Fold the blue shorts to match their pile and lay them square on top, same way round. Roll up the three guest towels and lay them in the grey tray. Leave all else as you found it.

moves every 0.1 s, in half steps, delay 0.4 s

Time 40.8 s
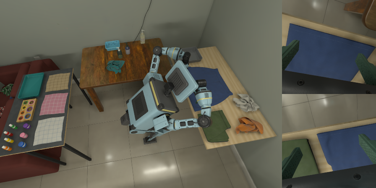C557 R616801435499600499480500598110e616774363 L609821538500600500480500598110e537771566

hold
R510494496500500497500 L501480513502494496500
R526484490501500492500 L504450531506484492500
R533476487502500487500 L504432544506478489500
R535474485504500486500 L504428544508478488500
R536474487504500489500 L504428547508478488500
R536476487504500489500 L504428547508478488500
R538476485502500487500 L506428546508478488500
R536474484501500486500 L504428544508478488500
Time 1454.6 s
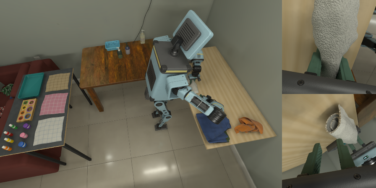C557 R646825455488555583408462511030e625741361 L631832504501600498401500489023e628734569

R514484495501488483500e492504494 L501476531501516501500
R516482500503488482500e497498497 L502474536501518501500
R515484502504486480500e500498500 L503476540500520500500
R517484504503486479503 L503480543500522500500
R520478504503486476500 L507476544501526499500
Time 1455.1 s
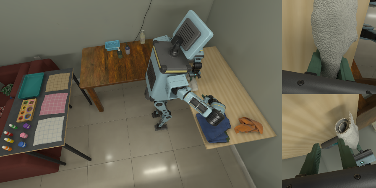C557 R650820453488555583403477501034e621742357 L631825509500600499400500497023e626728574

R519482507503484476500 L505482549503526500500
R521482508503484476500 L505482551501526501500
R524480509503484473504 L505484551501526501500
R524480509503482473500 L505486551500526500500
R522480510503480473500 L505488551500526500500e464508550
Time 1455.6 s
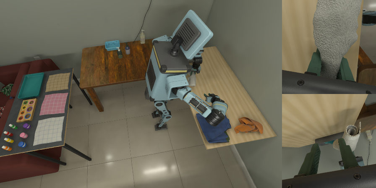C557 R655814454488555583401499486037e622741357 L632818521500600500402500520022e618721587

R523480511503480470500 L505490551503526500500e464512547
R526480512503482470504 L504494550503524500500
R526480512503482470500 L504496547500522500500e465510539
R525484513503480470500 L504500547500522500500e463522543
R526480514503480470500 L504500550500522500500
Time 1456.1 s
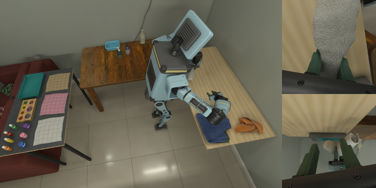C557 R661810456487555583407522471041e624741359 L634814534500600500409500541022e611720597

R528480513505480469503 L505498551500522500500
R526484514505480469500 L505498549500522500500e463512530
R525486513503480470500 L505498549501522501500e463522530
R526486514502482472500 L505498551501522501500
R523488514503482473503 L505500551500522500500
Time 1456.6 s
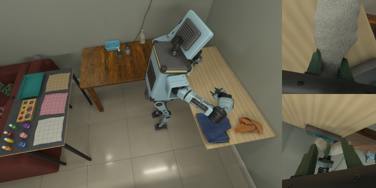C557 R668804459488556582424548456045e627741362 L635813548500600500419500559022e601724608

R523488514503482473500 L504500550501522499500
R523488514503482473500 L504498550501520499500
R523490514503482473500 L505498549500520500500
R522490516503482473500 L504500550501520501500
R520490517502482475500 L503500548501518501500
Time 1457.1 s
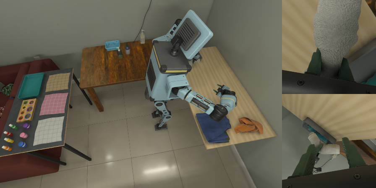C557 R675800463488556582450568446051e630742366 L636813562500600500433500574022e591728616

R522490518503484476503 L504498547500518500500
R522490518503484476500 L504498547500518500500
R519490518503484476500 L503500546500518500500
R519492518503484476500 L503500546500516500500
R520492520503484476500 L502500544500514500500
